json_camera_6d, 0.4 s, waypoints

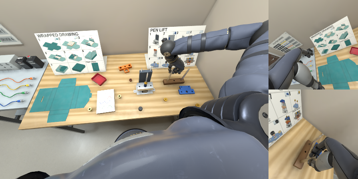R 257 -122 650, -4 49 87, 99 -6 9, 4, tips 16 34 125, 21 53 124, 5 52 123, -10 40 65, -22 39 59. L -485 -116 277, 0 49 87, 36 81 -46, 96, tips 15 12 123, 23 -106 124, 6 -106 125, -10 -40 66, -21 -39 59. Base. Head -21 61. Camera 643, 0 -49 -87
{"right": {"position": [0.257, -0.122, 0.650], "rotation": [-0.099, -0.867, 0.488, 0.994, -0.065, 0.087], "gripper": 0.004, "thumb": [0.016, 0.034, 0.125], "index": [0.021, 0.053, 0.124], "middle": [0.005, 0.052, 0.123], "ring": [-0.010, 0.040, 0.065], "little": [-0.022, 0.039, 0.059]}, "left": {"position": [-0.485, -0.116, 0.277], "rotation": [0.932, -0.317, 0.178, 0.364, 0.811, -0.457], "gripper": 0.096, "thumb": [0.015, 0.012, 0.123], "index": [0.023, -0.106, 0.124], "middle": [0.006, -0.106, 0.125], "ring": [-0.010, -0.040, 0.066], "little": [-0.021, -0.039, 0.059]}, "base": [0.000, 0.000, 0.000], "head": [-0.372, 1.058]}

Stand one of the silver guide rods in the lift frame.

{"right": {"position": [0.247, -0.136, 0.576], "rotation": [-0.016, -0.876, 0.482, 0.999, 0.008, 0.047], "gripper": 0.000, "thumb": [0.015, 0.042, 0.123], "index": [0.021, 0.050, 0.123], "middle": [0.005, 0.048, 0.120], "ring": [-0.010, 0.040, 0.065], "little": [-0.021, 0.039, 0.060]}, "left": {"position": [-0.485, -0.116, 0.277], "rotation": [0.932, -0.317, 0.178, 0.364, 0.812, -0.457], "gripper": 0.096, "thumb": [0.015, 0.012, 0.123], "index": [0.023, -0.106, 0.124], "middle": [0.005, -0.106, 0.125], "ring": [-0.010, -0.040, 0.067], "little": [-0.021, -0.039, 0.060]}, "base": [0.000, 0.000, 0.000], "head": [-0.370, 1.057]}
